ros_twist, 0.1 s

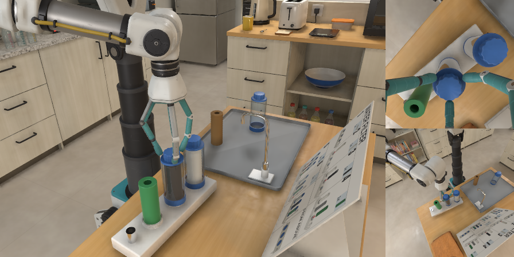R 453 -346 188, 0 0 -100, 95 31 0, 48, tips 0 -31 200, 26 15 199, -26 15 199. Base. Camera 864 -853 609, -50 72 -48, 83 55 -3

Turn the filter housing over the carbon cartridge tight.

twist: {linear: {x: 0.000, y: 0.000, z: 0.000}, angular: {x: 0.00, y: 0.00, z: 0.00}}
gripper: {position: 0.041}
thumb: {thumb_x: 0.000, thumb_y: 0.045, thumb_z: 0.000}
index: {index_x: -0.038, index_y: -0.018, index_z: 0.001}
middle: {middle_x: 0.035, middle_y: -0.021, middle_z: 0.000}
cmd_vel: {linear: {x: 0.000, y: 0.000}, angular: {z: 0.00}}
